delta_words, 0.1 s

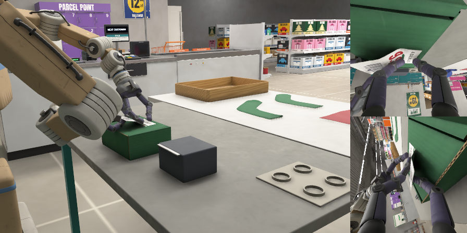R -171 245 993, 45 31 84, -28 94 -20, 12, tips 0 -15 146, 0 14 146. L -109 266 1041, 48 76 -44, 70 -2 72, 17, tips 0 17 146, 0 -16 146. Base. Camera 358, -1 24 97, 100 3 0

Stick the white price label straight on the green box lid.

R down 1 tipaway 0 open 9t500499500i500508501 L left 1 down 4 tipleft 1 open 6t500505502i500499500 B500500500
